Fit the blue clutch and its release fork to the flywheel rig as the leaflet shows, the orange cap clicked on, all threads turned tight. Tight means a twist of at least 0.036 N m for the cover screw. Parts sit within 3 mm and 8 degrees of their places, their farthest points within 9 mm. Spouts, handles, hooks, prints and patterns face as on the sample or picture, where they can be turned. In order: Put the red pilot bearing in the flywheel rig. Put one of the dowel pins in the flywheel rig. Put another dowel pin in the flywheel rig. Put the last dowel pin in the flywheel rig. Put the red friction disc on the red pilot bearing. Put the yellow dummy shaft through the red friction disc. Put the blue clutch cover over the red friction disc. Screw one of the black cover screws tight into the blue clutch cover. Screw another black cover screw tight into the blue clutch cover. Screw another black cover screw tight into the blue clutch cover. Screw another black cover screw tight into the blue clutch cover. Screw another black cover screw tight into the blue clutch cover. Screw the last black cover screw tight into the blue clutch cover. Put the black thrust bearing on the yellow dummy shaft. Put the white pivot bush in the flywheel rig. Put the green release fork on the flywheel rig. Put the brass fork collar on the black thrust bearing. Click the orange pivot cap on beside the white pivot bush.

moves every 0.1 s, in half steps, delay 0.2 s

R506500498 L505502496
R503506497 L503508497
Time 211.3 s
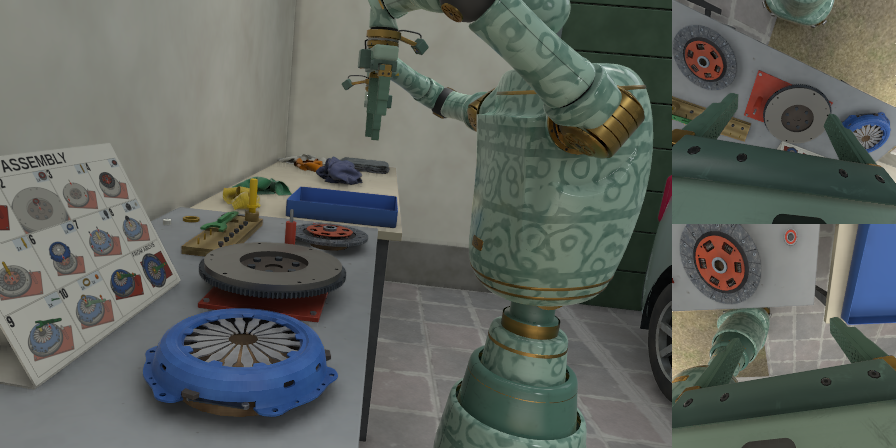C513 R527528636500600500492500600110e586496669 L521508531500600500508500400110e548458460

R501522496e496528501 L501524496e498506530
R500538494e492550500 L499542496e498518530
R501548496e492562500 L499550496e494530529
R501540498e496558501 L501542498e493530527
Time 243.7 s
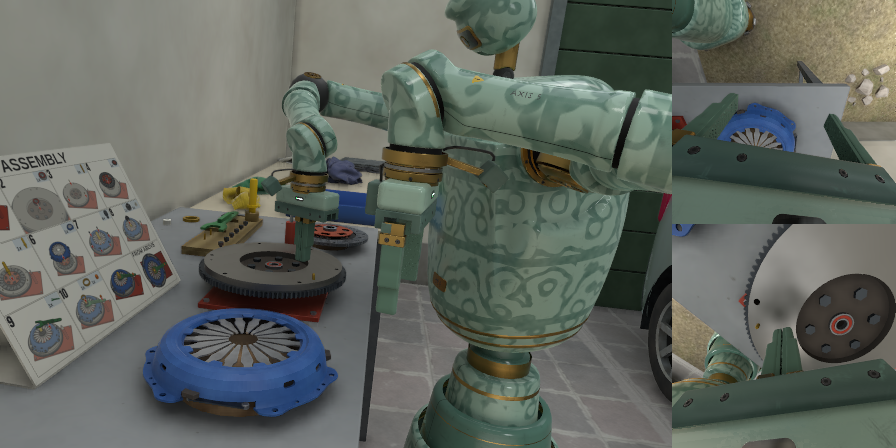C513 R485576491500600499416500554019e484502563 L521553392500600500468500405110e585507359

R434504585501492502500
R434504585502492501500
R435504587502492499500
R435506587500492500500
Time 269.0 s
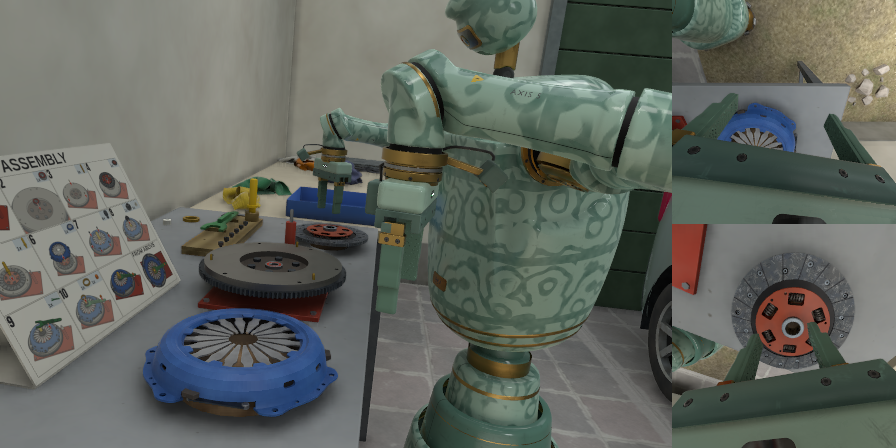C513 R502576596500600499444501583058e565528632 L521553392500600500468500405110e585507359

R501510502
hold
hold
R500510500
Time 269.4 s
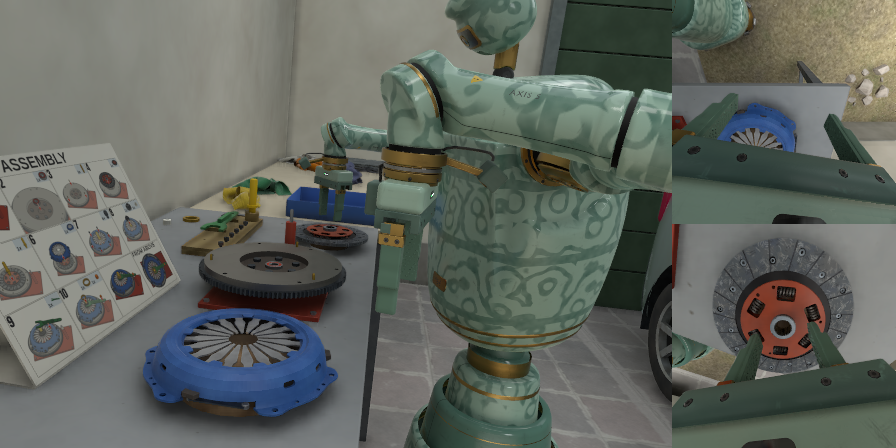C513 R502580597500600500443500582058e565529632 L521554392500600500468500405110e585507359

R502518499
R504530501
R504536501
R502532499
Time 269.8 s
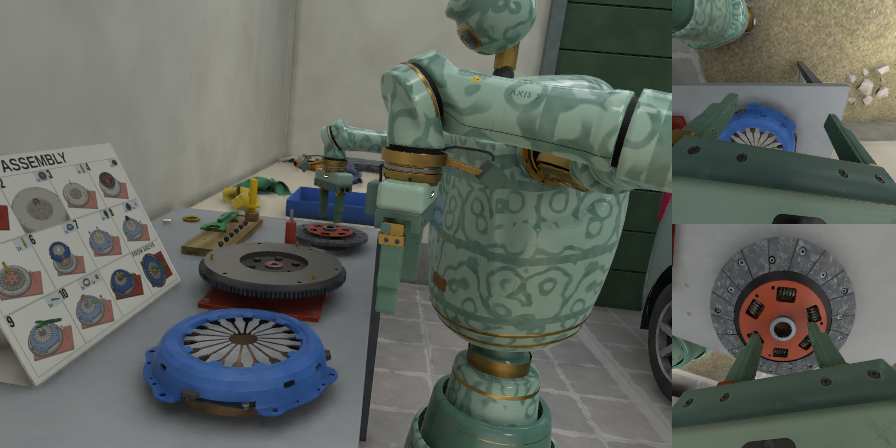C513 R502583597500600500444500583058e566529631 L520554392500600500468500405110e585507359

R502522499
R502512499
hold
R500504500
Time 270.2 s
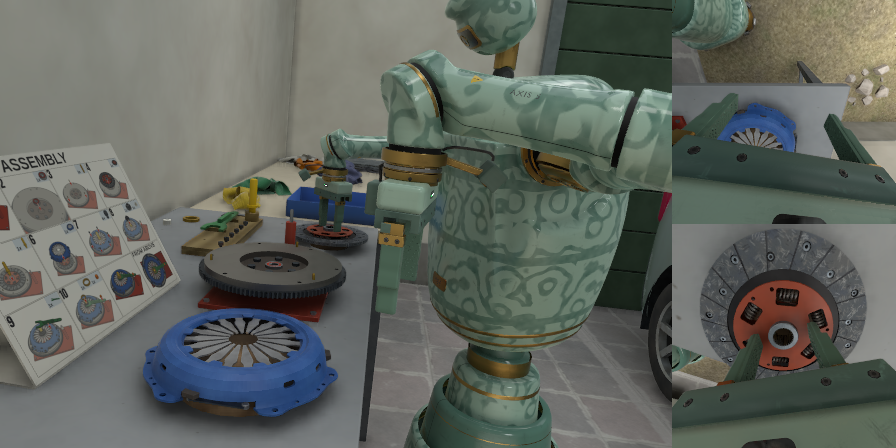C513 R503588597500600500443500582058e566530631 L520554392500600500468500405110e585507359

hold
R500502500500500500460
R500502500500500500460
R500502500500500500460
R500502500501500502490
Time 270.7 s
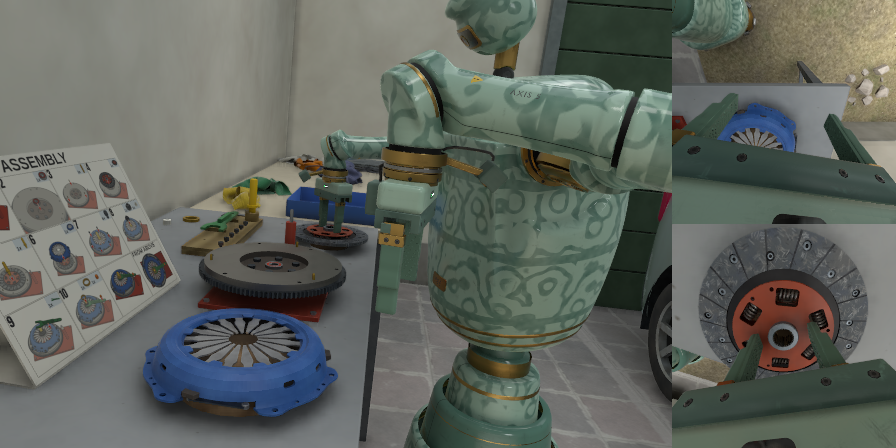C513 R503588597500600500443500582039e566530631 L520554392500600500468500405110e585507359

R500502500501500502490
R500498500502500499490
R500494500
R500484500
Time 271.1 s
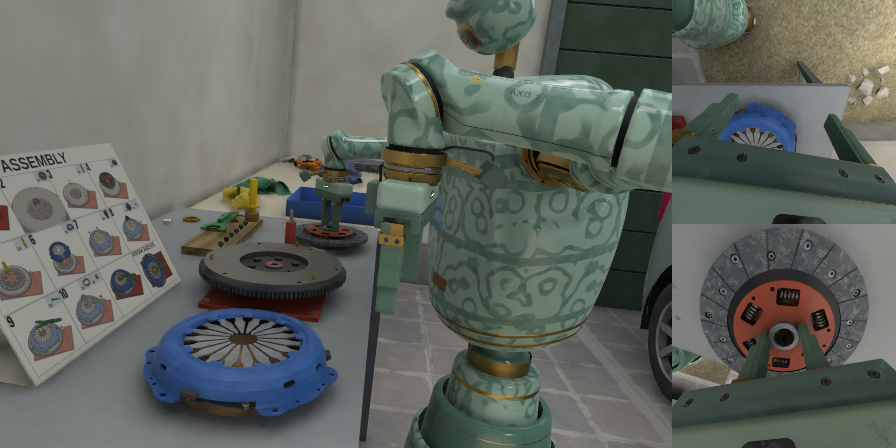C513 R503588597500600500443500583037e566530631 L520554392500600500468500405110e585507359

R500472500
R501460498
R500446494
R497432488
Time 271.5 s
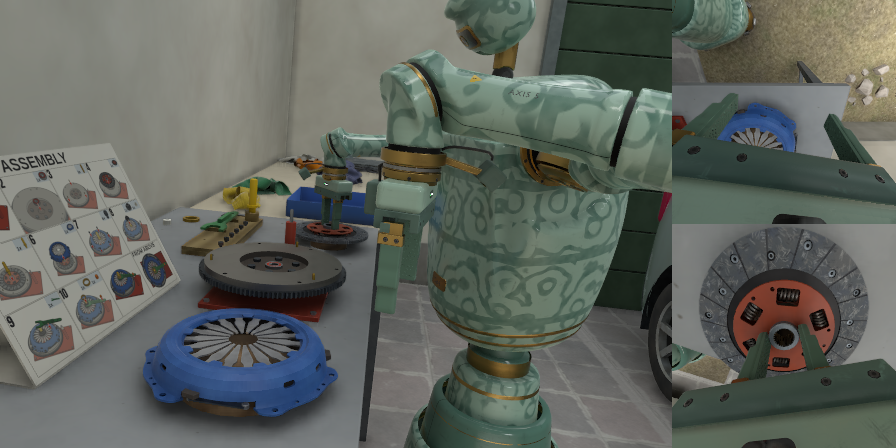C513 R503585598500600500444500583037e566528632 L520553392500600500468500405110e585507359

R495422481
R490418465e462474506
R485418448
R481426431501498502500
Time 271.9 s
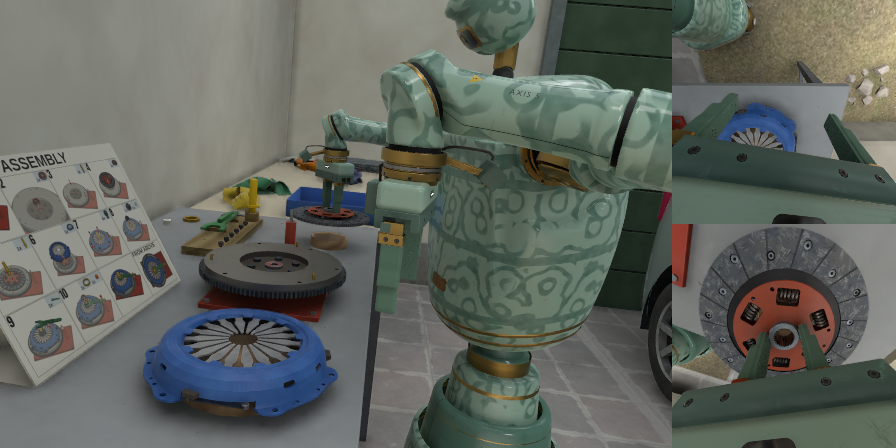C513 R502571595501600500444500583037e561523633 L520553392500600500468500405110e585507359

R477442419
R475456409
R475468403
R474478399
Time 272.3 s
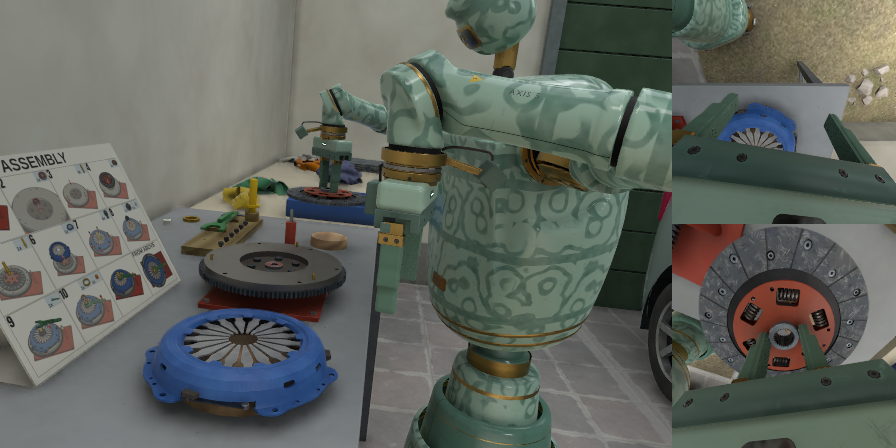C513 R498557580500600501443499582037e543513631 L520554392500600500468500405110e585507359

R472484400
R473488402
R474490399e403458436
R474492399e413458425
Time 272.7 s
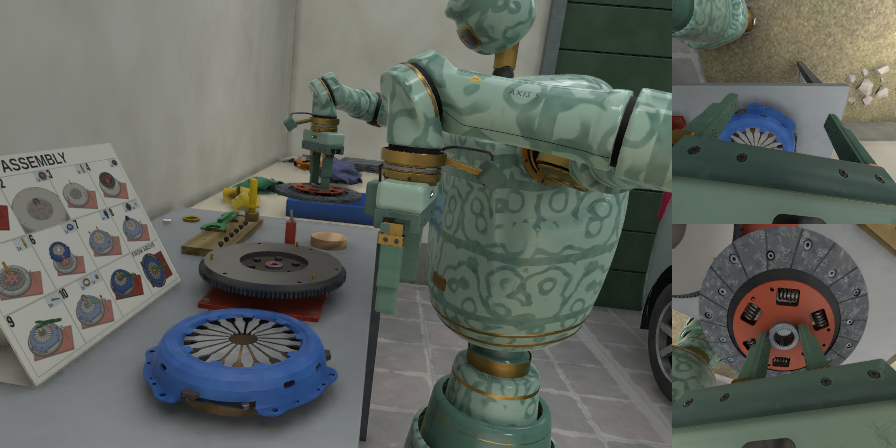C513 R492554560500600501443499582037e521504622 L520554392500600500468500405110e585507359

R472490400e418460421
R472490400e424466415
R471492398e432468411
R474498399
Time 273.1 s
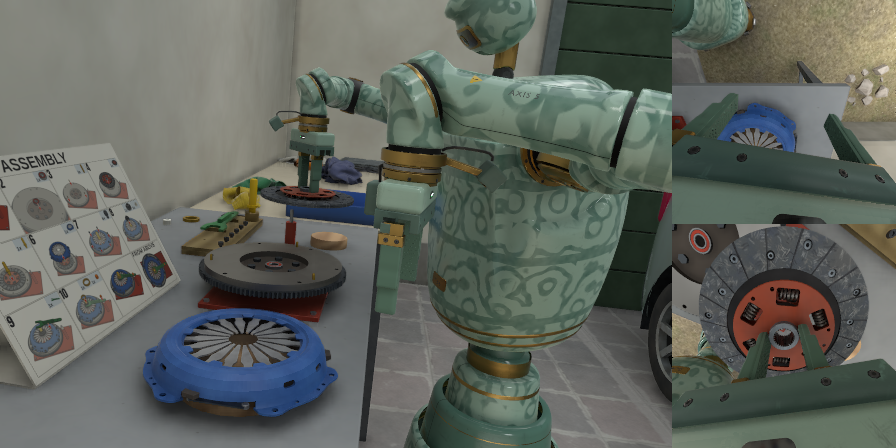C513 R486553539500600501443499582037e503497606 L520554392500600500468500405110e585507359

R472502400498498501500
R473514402
R474526408
R478542421
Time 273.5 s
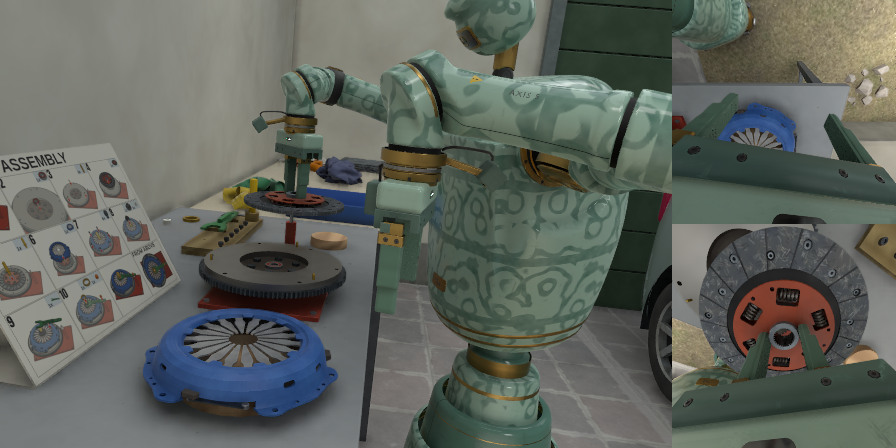C513 R480554519500600500442500582037e492495586 L520554392500600500468500405110e585507359

R483554438
R490558463
R496550485
R499534498
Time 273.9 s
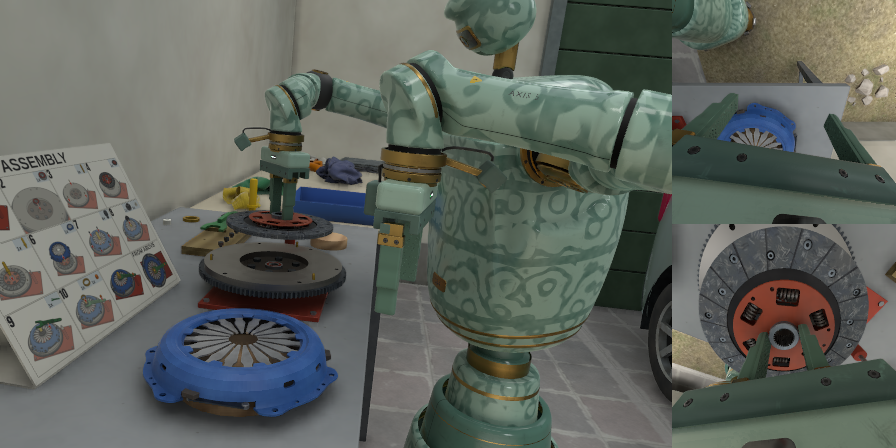C513 R475564503500600500442500582037e486502573 L520554392500600500468500405110e585507359

R500520500
hold
R500498500
hold
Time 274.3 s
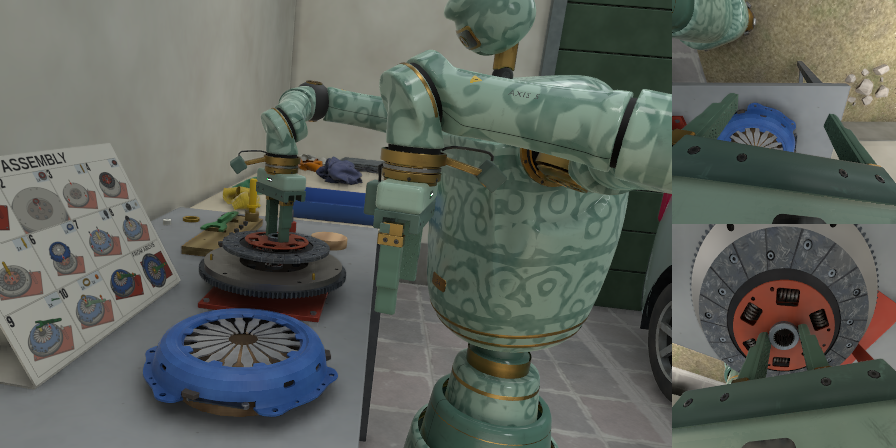C513 R475572502500600500442500582037e485505572 L520554392500600500468500405110e585507359

hold
R502504501
R501512502
R501516502499502498500
R498516501
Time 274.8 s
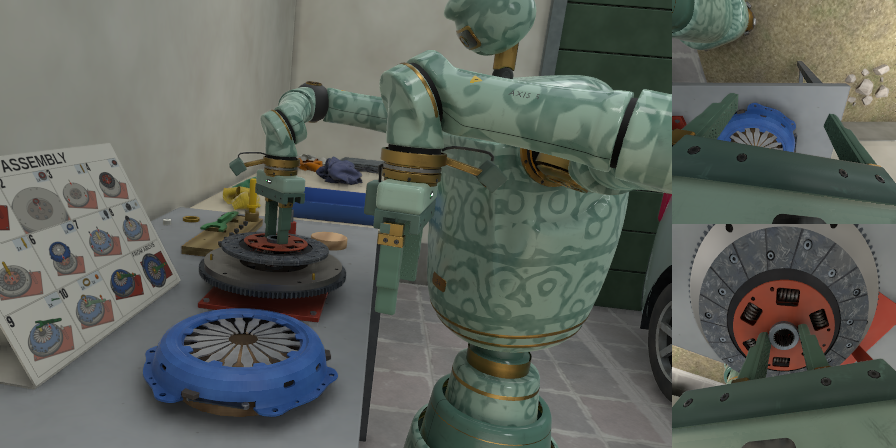C513 R475573503500600500442499582037e485507572 L520554392500600500468500405110e585507359

R500514500
R502510499
R502506499
R502504501
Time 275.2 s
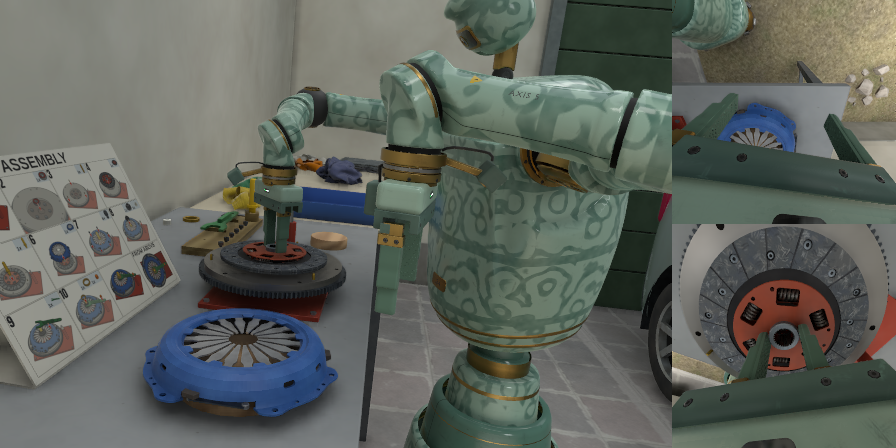C513 R474577503501600500443500582037e485509572 L520554392500600500468500405110e585507359

R502502501498500501500
hold
hold
R500496500500500500500
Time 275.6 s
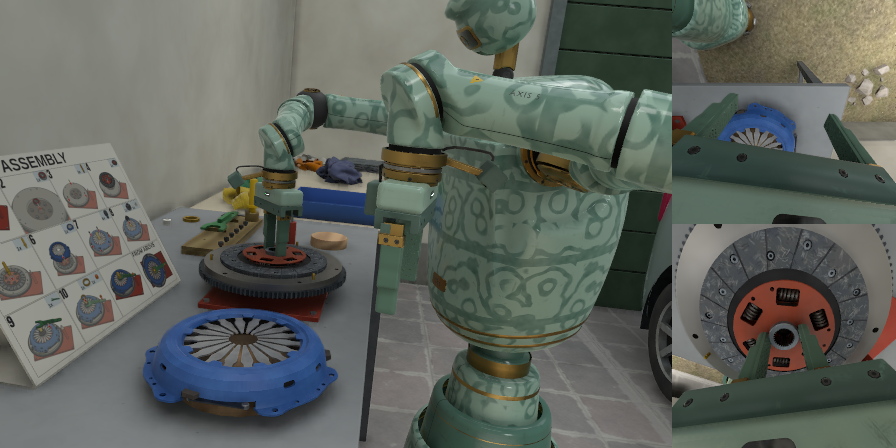C513 R474578503500600500443500582037e485510572 L520554392500600500468500405110e585507359

hold
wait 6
R502496499500500500511
R502502499
R502504501
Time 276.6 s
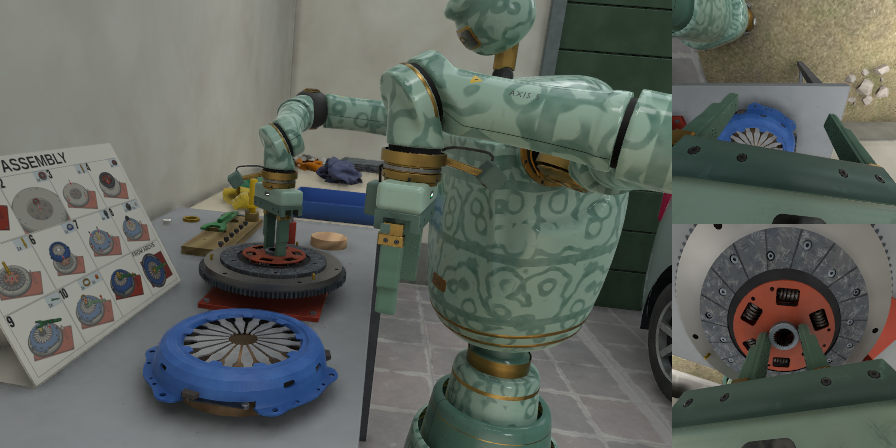C513 R474578503500600500443500582038e485509572 L520554392500600500468500405110e585507359

R502498501
R503484503
R500474515500498500500
R493472535500496500496
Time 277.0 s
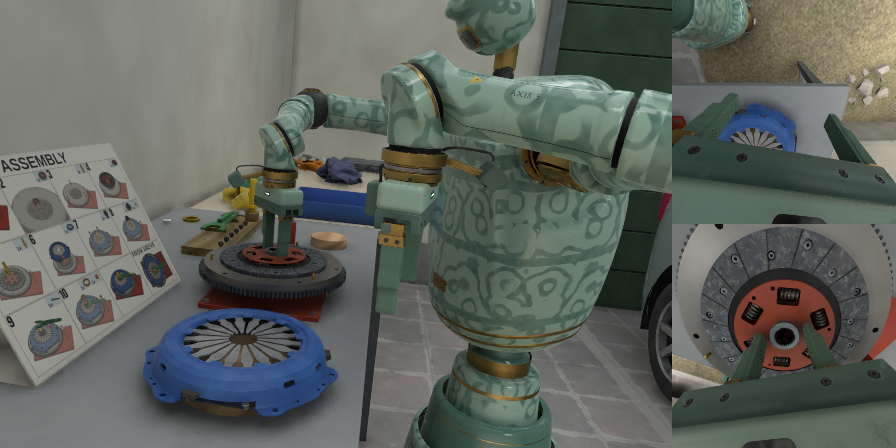C513 R474577502500600500443500582048e485508572 L520554392500600500468500405110e585507359

R487474564500494500500
R481476588500494500500
R477478602500492500500
R476482606500492500500
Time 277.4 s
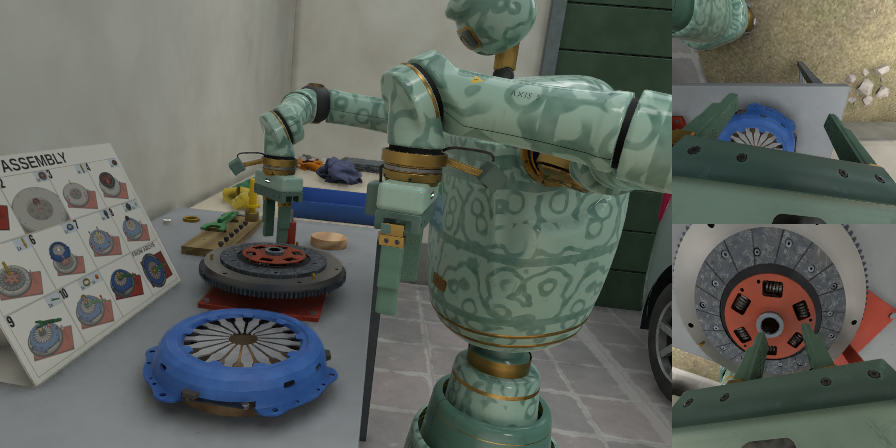C513 R473571512500600500441500580044e489506584 L520554392500600500468500405110e585507359

R476486606502492499500
R476488608502492499500
R477486610500492500500
R476486608500492500500
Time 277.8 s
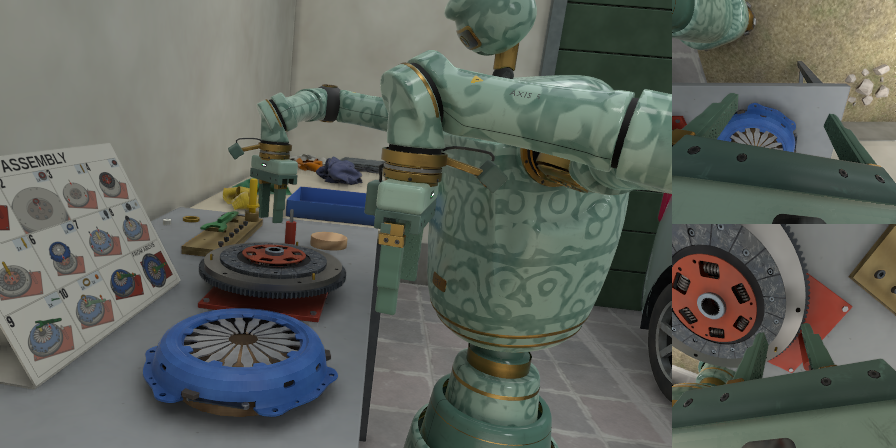C513 R468567534500600500436500577044e498506601 L520554392500600500468500405110e585507359

R476488608502492499500
R476490606502492499500
R474488607502492499500
R476486606500494500500
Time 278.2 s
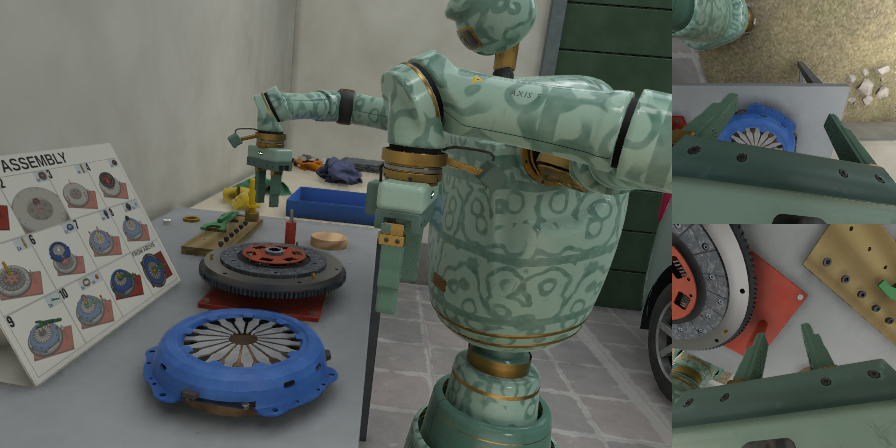C513 R463564557500600499432501573044e510508614 L520554392500600500468500405110e585507359

R476486608501494502500
R476488606502492501500
R474488609502492501500
R476488606500492500500
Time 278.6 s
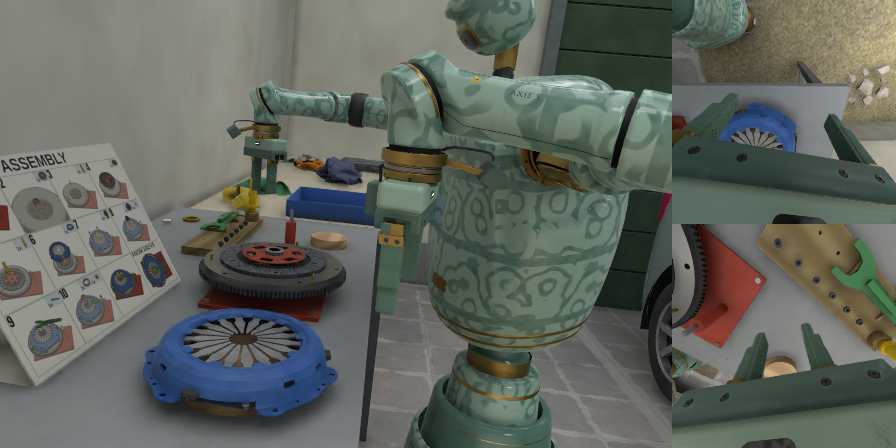C513 R458561580500600499428501569044e518509620 L520554392500600500468500405110e585507359

R476488606500492500500
R476488606502492501500
R474490609502492501500
R474492609502492501500
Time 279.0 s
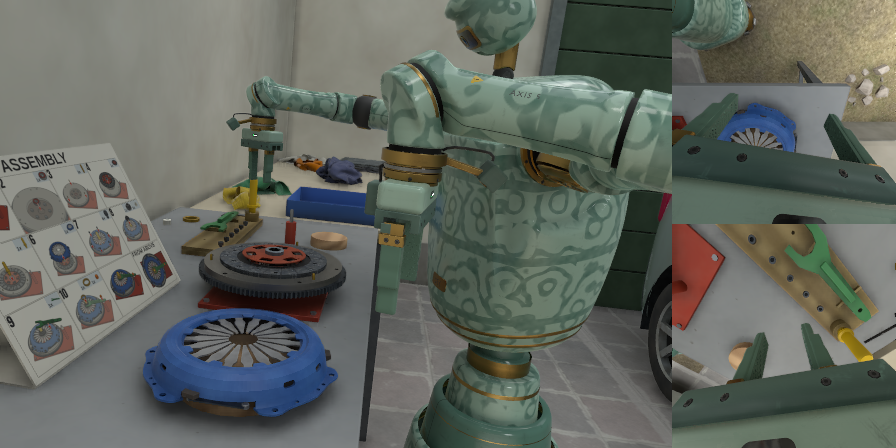C513 R453558602501600499424501565044e522510623 L520554392500600500468500405110e585507359

R475496603501494502500
R476502594502494501500e475494486
R483512565502494501500e478494488
R490520532
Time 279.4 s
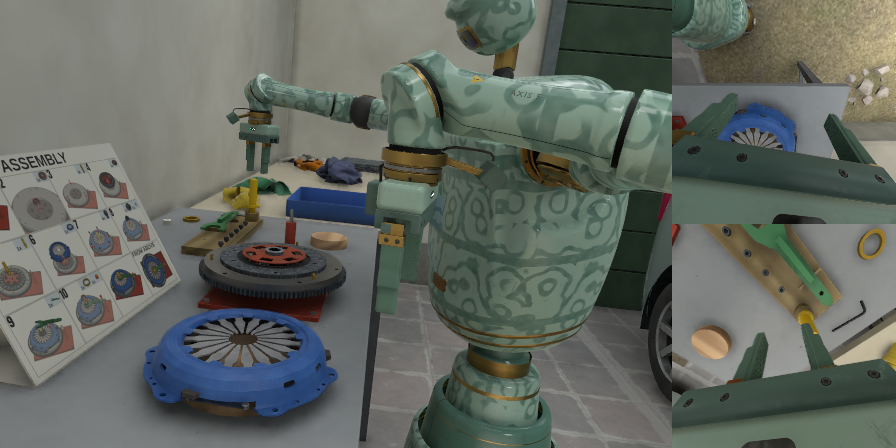C513 R448556625500600499420501561044e519509621 L520554392500600500468500405110e585507359

R496520509
R498512501
R499504498
hold
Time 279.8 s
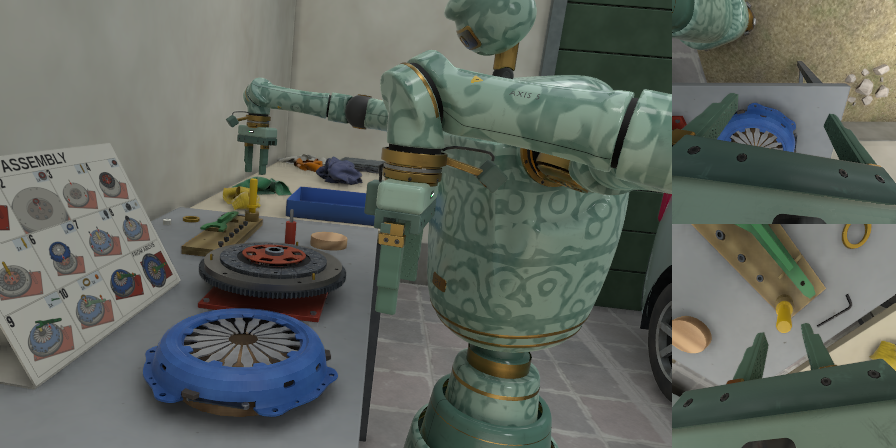C513 R447560631500600500419500559044e518510620 L520554392500600500468500405110e585507359

hold
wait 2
R499502498
hold
hold
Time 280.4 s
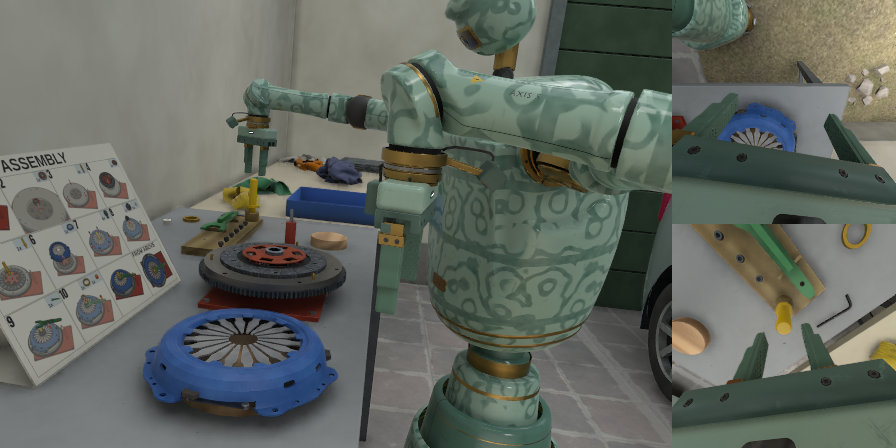C513 R447560631500600500419500559044e518510620 L520554392500600500468500405110e585507359

hold
R500512500
R500524500
R500538500
R500546500
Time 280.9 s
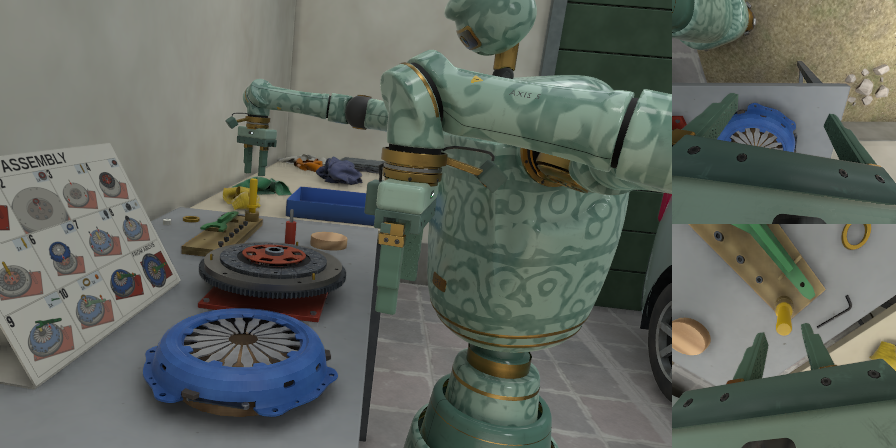C513 R446561631500600500419500559044e518510620 L520554392500600500468500405110e585507359

R500540500
R502530499
R502518499
hold
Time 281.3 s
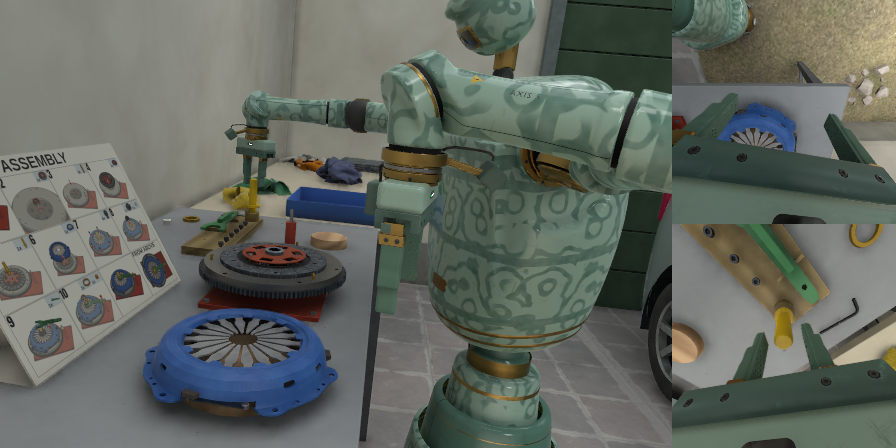C513 R446569631500600500419500559044e518513620 L520554392500600500468500405110e585507359

hold
hold
R500500500500500500460
R500500500500500500460
R500502500500500500468
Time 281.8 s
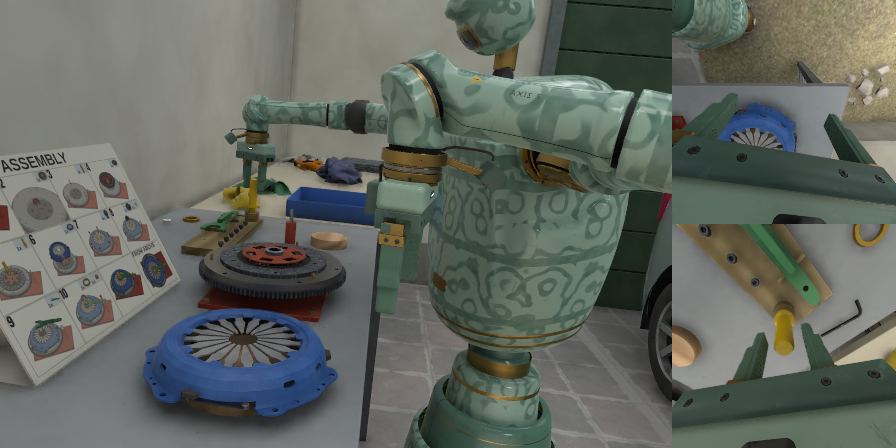C513 R446570631500600500419500559044e518513620 L520554392500600500468500405110e585507359

hold
R502498499
R502492499
R501476502
R501460502
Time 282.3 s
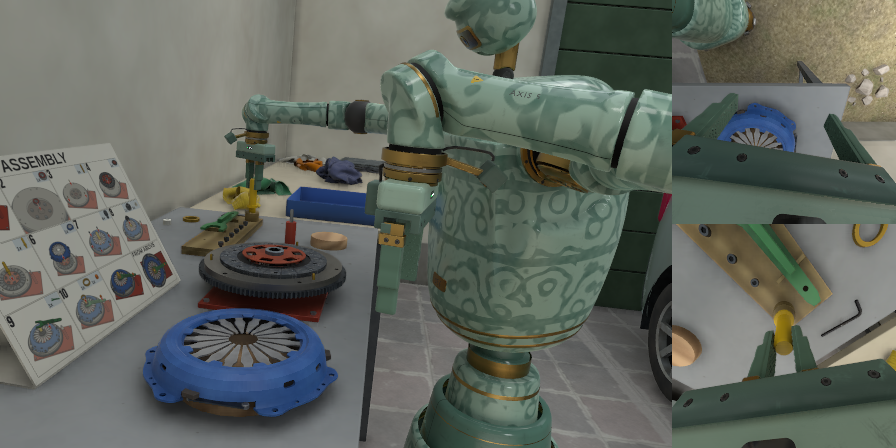C513 R446570631500600500419500559021e518513620 L520554392500600500468500405110e585507359

R504454484
R511460457
R518468431
R523476411
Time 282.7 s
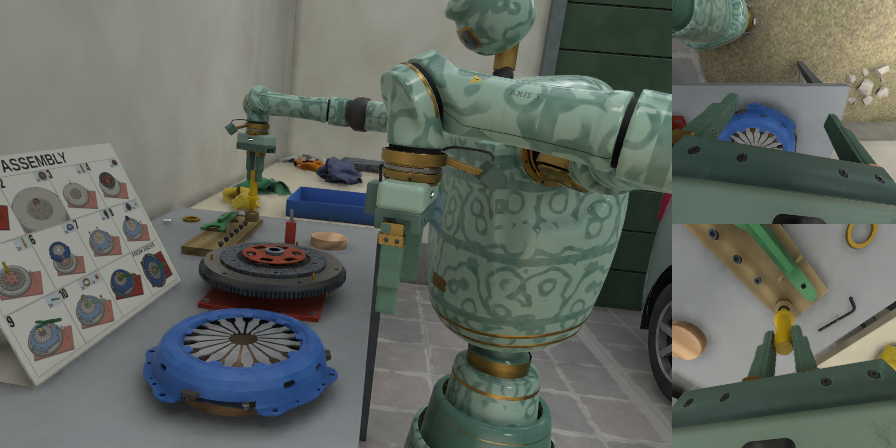C513 R447562628500600500419500559021e519510621 L520554392500600500468500405110e585507359

R525480397
R526484393
R528488391
R528490392e488486493
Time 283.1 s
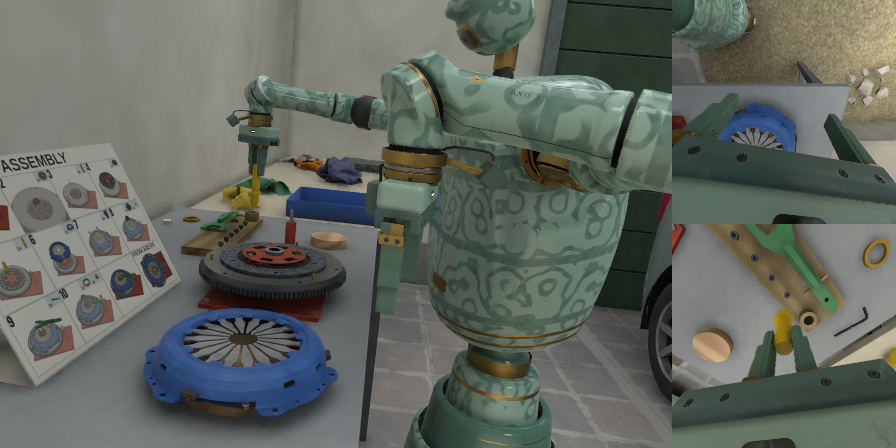C513 R451557610499600501419499559021e521509623 L520554392500600500468500405110e585507359

R528490392
R526488391
R526490391
R526490391499498498500
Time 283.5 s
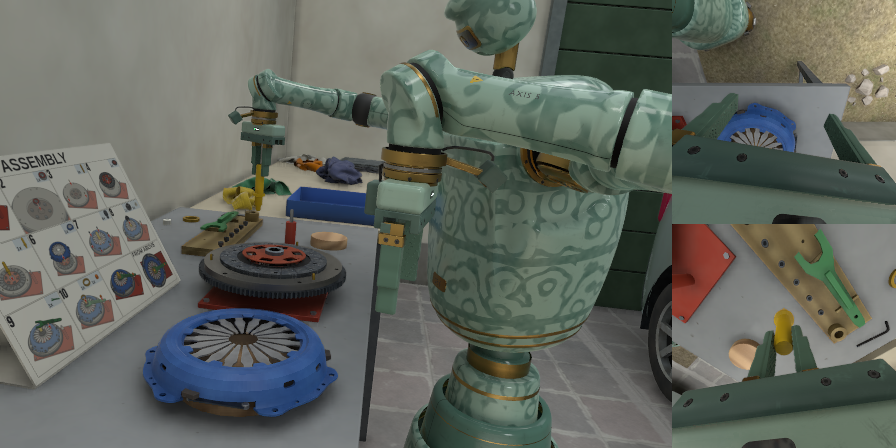C513 R456554587499600500419499559021e518507620 L520554392500600500468500405110e585507359

R528490391
R528488391
R526488391
R526490393
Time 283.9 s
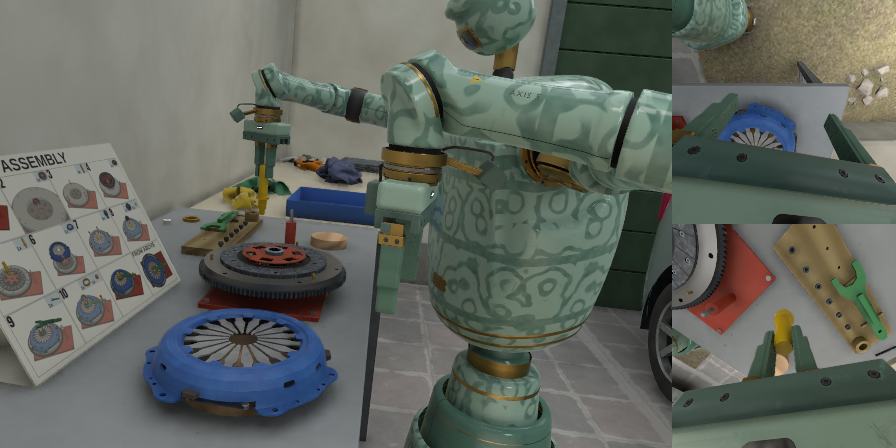C513 R461551565500600501419499558021e510504614 L520554392500600500468500405110e585507359

R526490393
R526490393e456464440
R527490395e456468431
R527490395e459468428
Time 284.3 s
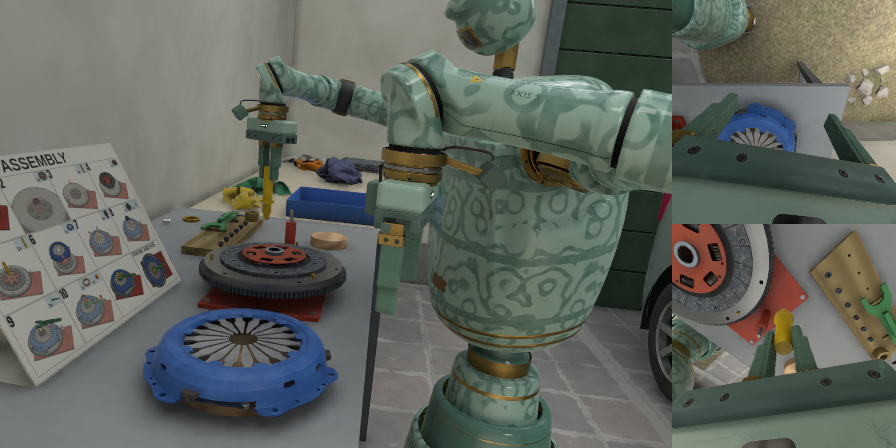C513 R466548542500600500419500558021e500499602 L520554392500600500468500405110e585507359

R526492393e459476420
R524492394e464478415
R523498398e470478415
R522504409e476486422
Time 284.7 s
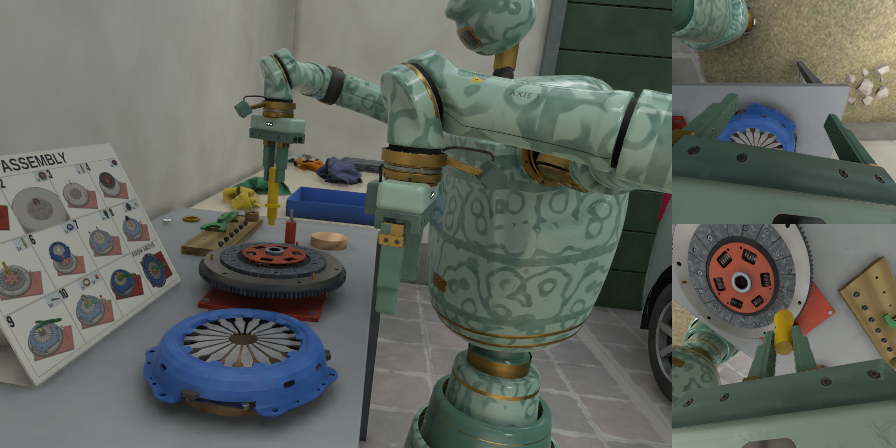C513 R471546520500600500419500558021e492493585 L520554392500600500468500405110e585508359

R517514435e483500447
R508524469e491508475
R500524494
hold
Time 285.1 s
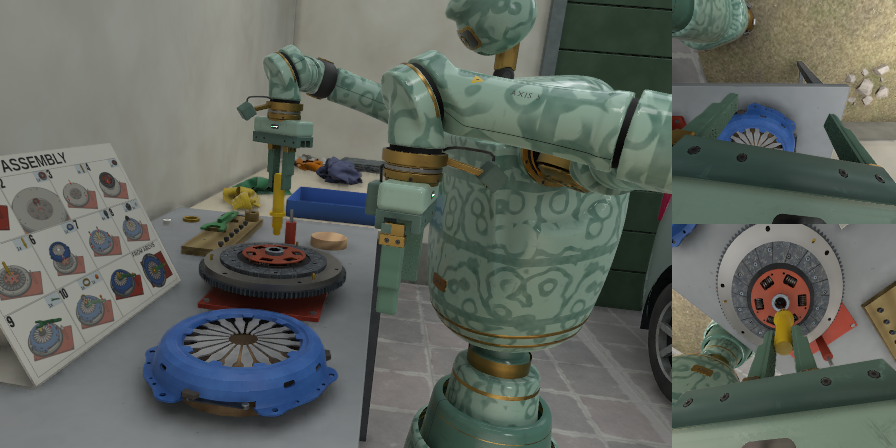C513 R475548503500600500419500558021e488493573 L521554392500600500468500405110e585508359

hold
hold
R500510500
R499520498499502498500
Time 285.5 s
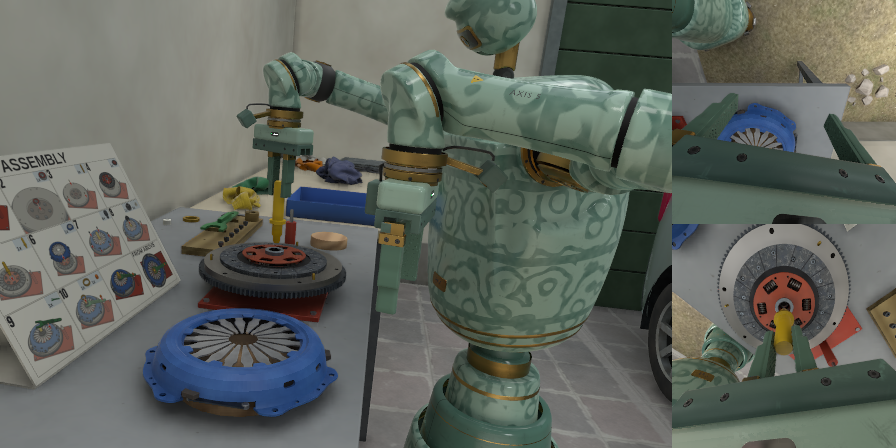C513 R475550503500600500419500558021e488493573 L520554392500600500468500405110e585507359

R499528498
R498532499
R500532500
R500530500
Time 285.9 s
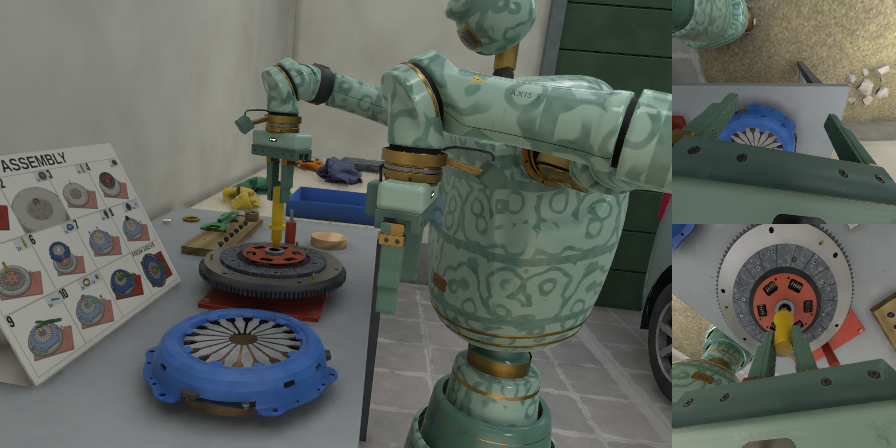C513 R474554502501600500419501559021e487497573 L520554392500600500468500405110e585507359

R500528500
R502528499
R502522499
R502516499
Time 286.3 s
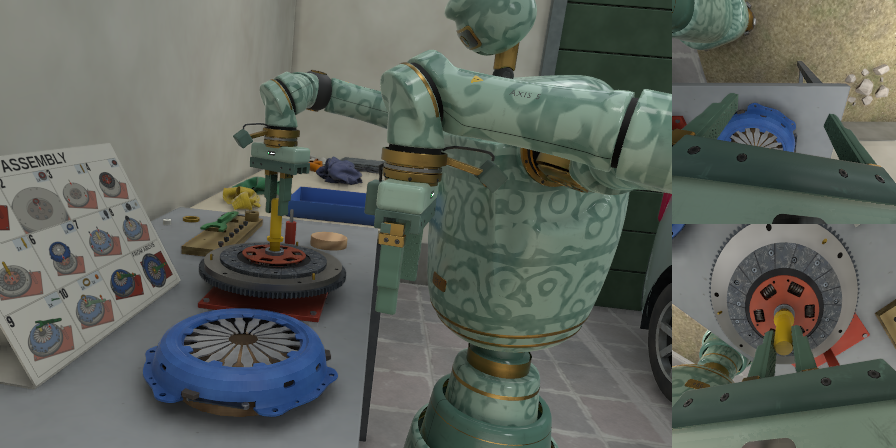C513 R474560502501600500419501559021e486500573 L520554392500600500468500405110e585507359

R502514499
R502512499
R502508499
hold
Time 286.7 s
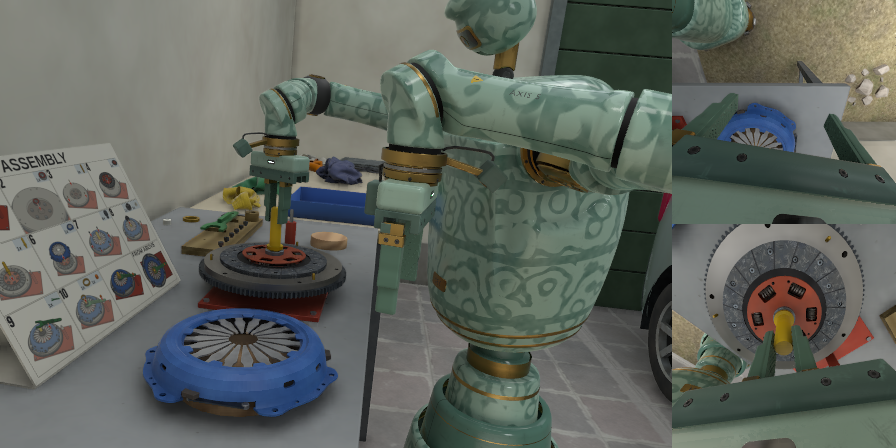C513 R474563502500600500419500559021e486502573 L520554392500600500468500405110e585507359

hold
R500504500 L491508498502506499500
R500502500500500500513 L481514497504514499500
L467522493506526500500
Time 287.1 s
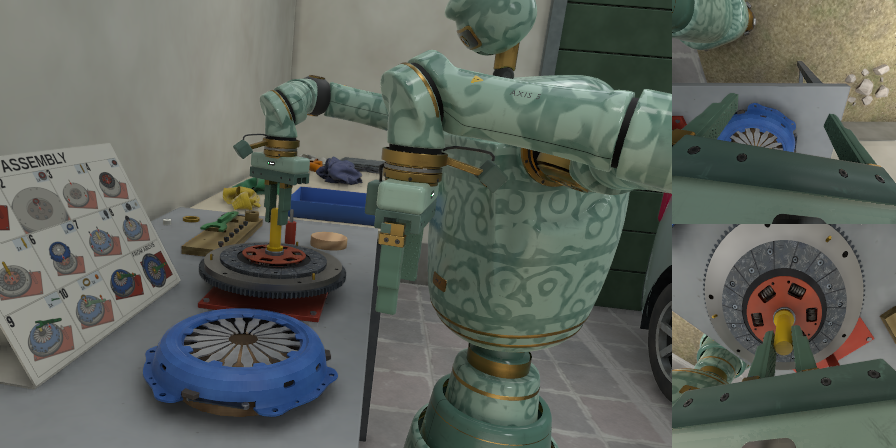C513 R474563502500600500419500559021e486502573 L520554392500600500466500406110e585507359

R500500500 L456526491511532501500
R502492499 L450530493511536501500
R502482499 L450532491511538503500
R501466502 L450530491511538503500
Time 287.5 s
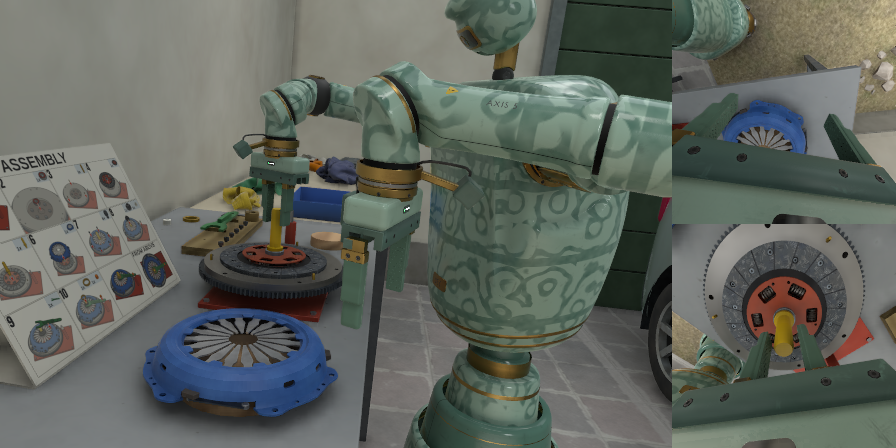C513 R474563502500600500419500559034e486501573 L511559390501600507447507415110e578508359

R501456498499498498500 L450530491512536505500
R501470473494490500500 L450530491510536506500
R503498445486482502540 L450530491510536506500
R504526424482478503540 L450530491512536507500
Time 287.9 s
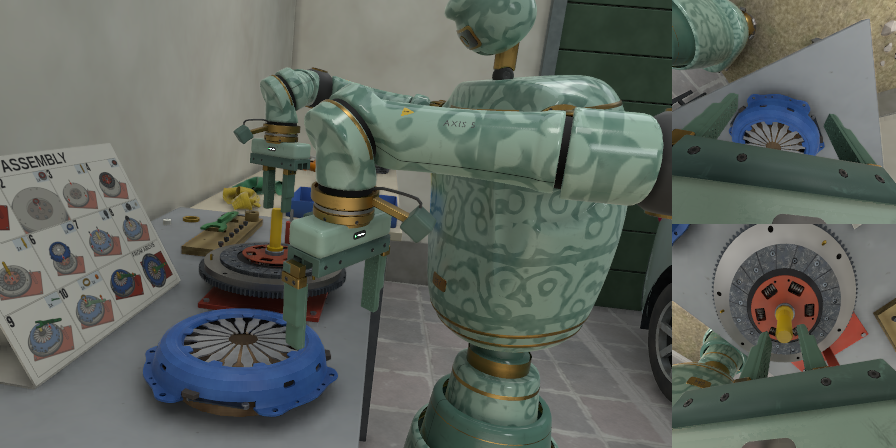C513 R474555500500600498417501556034e486497572 L501565389502599515426512433110e570510361

R505540413480476503540 L450530493512536507500
R505548407481476505540 L450530493510536507500
R505552407479476508536 L450530491511536509500
R505554407479476508500 L450532491511536509500
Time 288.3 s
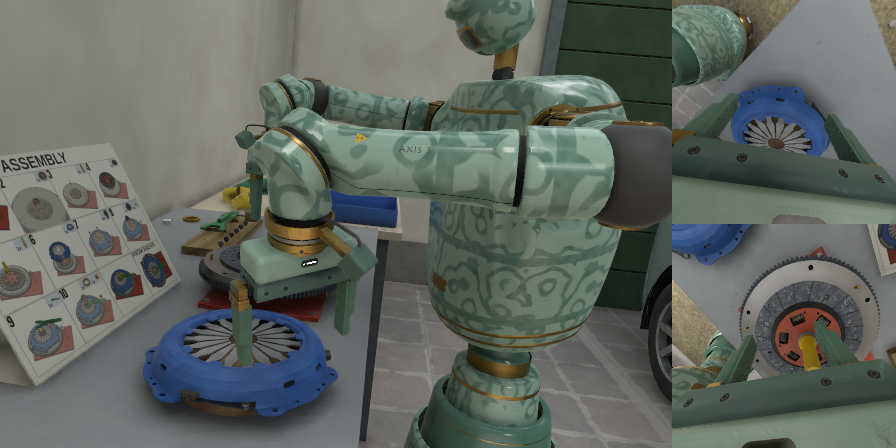C513 R475562483499599486409505541103e484506562 L490571387503597523411513456110e560514363

R506554409481476507500 L452532493511536509500
R504556412479478508500 L452532493511536511500
R504558416480478510500 L452530493512536513500
R503556429482480509500 L455532494511534511500
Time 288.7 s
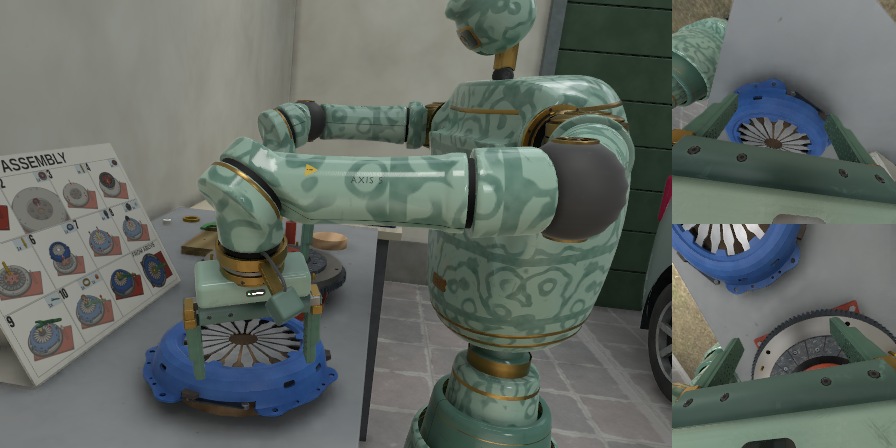C513 R475573464498596472403505524110e483519550 L480577385504595531402510482110e550519368

R505552443484482509500 L457532493511534511500
R502540464488488508500 L467528495509528510500
R501528483493494504500 L481522497507520509500
R501514496497496503500 L494512500
